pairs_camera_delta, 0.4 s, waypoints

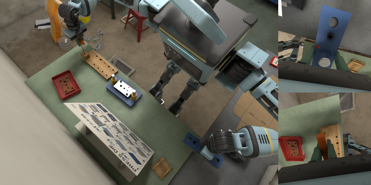R -351 -297 1002, -4 44 90, 67 -65 35, 15. L 313 283 828, -5 45 89, -63 68 -38, 56. Base. Camera 938, 4 -44 -89

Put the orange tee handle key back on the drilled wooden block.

R: position x=+0 y=+3 z=+9 rotation rx=-0.3 ry=+0.0 rz=+0.8 grip=-15 | L: position x=+0 y=-5 z=-8 rotation rx=-0.1 ry=-0.1 rz=+0.0 grip=-10 | base forward=+0 left=+0 turn_left=+0.0
